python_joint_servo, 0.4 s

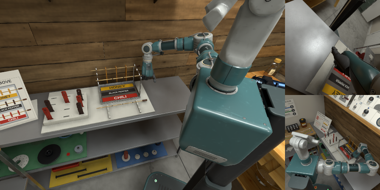R joints 74 85 -91 90 103 -78 -129, 407 -478 126, 31 -25 -92, -57 73 -39, 0, tips 54 100 78, 23 47 57, 5 48 60, -12 46 58, -29 45 57. Torso joints 758. Base. Camera 146 370 760, 23 -71 -67, -93 -37 7
arm.servo_j([1.285, 1.477, -1.581, 1.572, 1.794, -1.356, -2.244])
arm.gripper.move(0.000)
arm.move_thumb(0.054, 0.100, 0.078)
arm.move_index(0.023, 0.047, 0.057)
arm.move_middle(0.005, 0.048, 0.060)
arm.move_ring(-0.012, 0.046, 0.058)
arm.move_little(-0.029, 0.045, 0.057)
torso.move(0.758)
base.move(0.000, 0.000, 0.000)

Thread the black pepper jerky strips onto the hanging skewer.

arm.servo_j([1.296, 1.485, -1.568, 1.583, 1.794, -1.379, -2.236])
arm.move_thumb(0.055, 0.100, 0.078)
arm.move_index(0.023, 0.048, 0.055)
arm.move_middle(0.005, 0.049, 0.057)
arm.move_ring(-0.012, 0.047, 0.055)
arm.move_little(-0.029, 0.045, 0.056)
